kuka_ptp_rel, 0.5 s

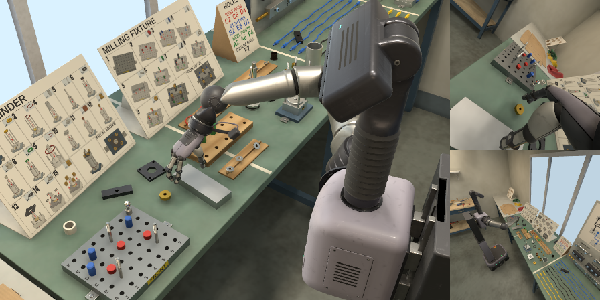R joints 110 75 61 103 -63 -50 -42, 479 -234 922, 0 0 -100, 54 84 0, 75, tips 13 -5 104, 19 81 107, 5 84 105, -8 34 56. Torso joints 756. Base. Camera 54 645 1819, 26 -72 -65, -94 -34 -1

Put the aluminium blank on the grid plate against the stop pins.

PTP_REL {A1 -1.91, A2 1.21, A3 -0.63, A4 -1.86, A5 3.33, A6 -1.97, A7 -9.58}
GRIP(75.1)
